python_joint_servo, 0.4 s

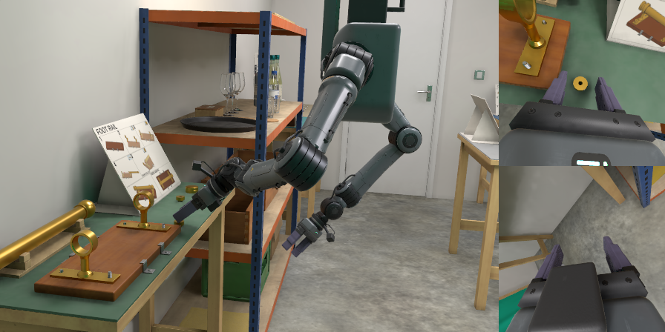R joints -45 13 -11 95 -4 -5 51, 202 -191 658, 64 25 -72, -32 -77 -55, 79. L joints 20 54 -67 117 21 -57 -121, 486 219 890, 77 0 -64, 0 -100 0, 54. Torso joints 485. Base. Camera 31 1678 1367, 17 -96 -21, -98 -18 3
right.servo_j([-0.781, 0.229, -0.198, 1.659, -0.062, -0.090, 0.892])
right.gripper.move(0.079)
left.servo_j([0.348, 0.936, -1.174, 2.042, 0.363, -0.993, -2.115])
left.gripper.move(0.054)
torso.move(0.485)
base.move(0.000, 0.000, 0.000)

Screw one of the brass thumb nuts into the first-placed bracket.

left.servo_j([0.349, 0.907, -1.177, 1.973, 0.350, -0.945, -2.103])
left.gripper.move(0.020)
